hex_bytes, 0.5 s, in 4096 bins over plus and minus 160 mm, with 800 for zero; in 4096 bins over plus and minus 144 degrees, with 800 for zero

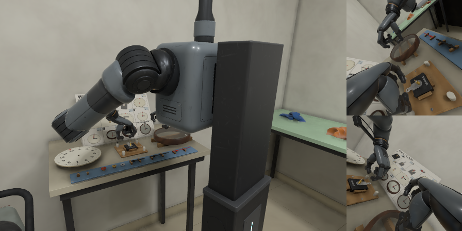R -77 374 1123, -37 90 22, -78 -43 45, 26, tips 17 17 107, 27 75 109, 6 44 75, -13 40 66. L -245 426 1043, -2 100 6, -78 2 -63, 12, tips 17 -26 108, 26 -66 109, 6 -44 75, -13 -41 66. Base. Camera 483, 0 27 96, 100 -1 0

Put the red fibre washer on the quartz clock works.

808803801800800800BB0800800800800800800800800800800800800C1BD2370684370E737DF9800800800800800800800800800800800800800800801
